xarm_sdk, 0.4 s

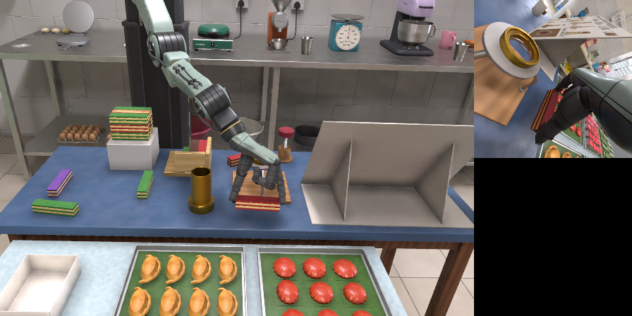R 702 495 62, 37 2 -93, -1 100 2, 74, tips 20 -8 149, 20 117 150, 8 53 78, -13 50 70. Base. Camera 1510 513 602, -88 -8 -47, -11 99 3
arm.set_servo_cartesian([701.8, 494.6, 61.5, 178.9, 21.5, -179.9])
arm.set_gripper_position(543)
arm.move_thumb(19.8, -8.0, 149.0)
arm.move_index(19.8, 116.9, 150.4)
arm.move_middle(8.0, 52.7, 78.2)
arm.move_ring(-13.4, 49.6, 69.9)
base.move(0.0, 0.0, 0.0)

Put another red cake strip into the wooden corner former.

arm.set_servo_cartesian([685.8, 495.3, 105.2, 172.7, 24.1, -188.5])
arm.set_gripper_position(433)
arm.move_thumb(19.7, 6.8, 152.1)
arm.move_index(20.3, 101.5, 153.3)
arm.move_middle(8.0, 53.8, 76.0)
arm.move_ring(-13.4, 50.5, 67.8)
base.move(0.1, 0.0, 0.0)
